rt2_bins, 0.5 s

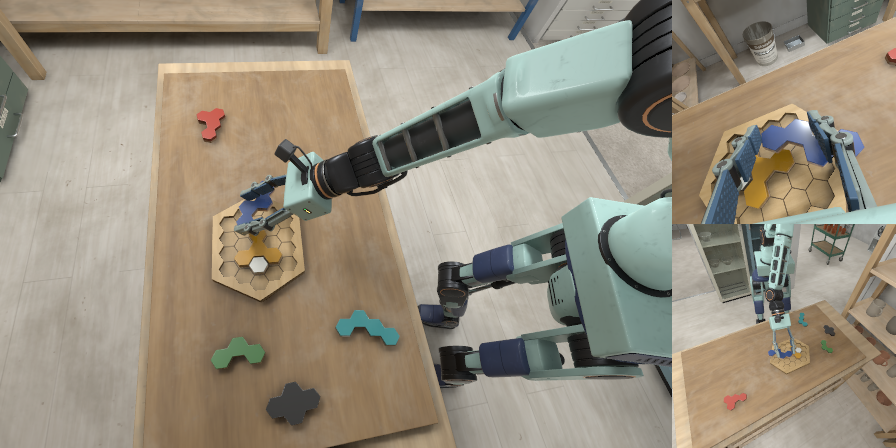R 720 -37 104, 74 6 -67, 8 -100 0, 65. Base. Camera 584 287 719, -5 -47 -88, -99 -11 12

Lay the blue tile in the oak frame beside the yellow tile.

0 145 184 117 128 128 156 153 128 128 128
